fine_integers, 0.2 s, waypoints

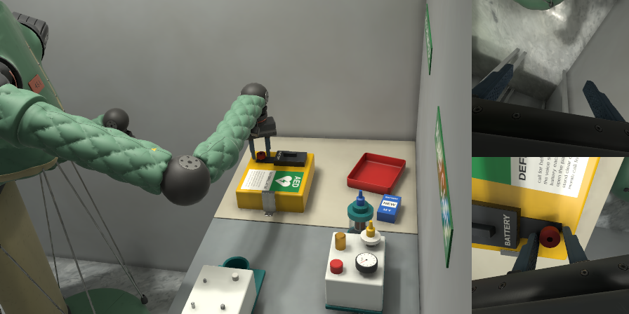R 767 -2 894, 0 0 -100, -100 -1 0, 38. L 327 157 809, 12 -8 -99, 18 98 -6, 110. Camera 614 -1439 1774, 4 85 -52, 99 -12 -12
76721,-242,89362,22305,-22097,56,3798,32709,15661,80938,2710,30015,-1118,11000

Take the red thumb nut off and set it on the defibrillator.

76773,-241,89361,22881,-21493,46,368,32716,15649,80940,2709,30005,-1119,11000
